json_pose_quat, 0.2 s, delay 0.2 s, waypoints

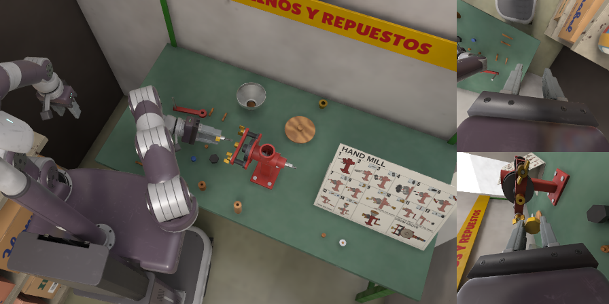R 415 -223 142, 0 -97 -23, -33 22 -92, 31. L 315 215 383, -1 0 -100, 0 100 0, 42. Base. Camera -230 -439 1515, 39 11 -91, 18 -98 -4
{"right": {"position": [0.415, -0.223, 0.142], "rotation": [0.103, 0.131, -0.774, 0.611], "gripper": 0.031}, "left": {"position": [0.315, 0.215, 0.383], "rotation": [0.004, 0.000, -1.000, -0.001], "gripper": 0.042}, "base": [0.000, 0.000, 0.000]}

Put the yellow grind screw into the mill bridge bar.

{"right": {"position": [0.410, -0.226, 0.156], "rotation": [0.291, 0.134, -0.701, 0.637], "gripper": 0.000}, "left": {"rotation": [0.004, 0.000, -1.000, -0.002]}}
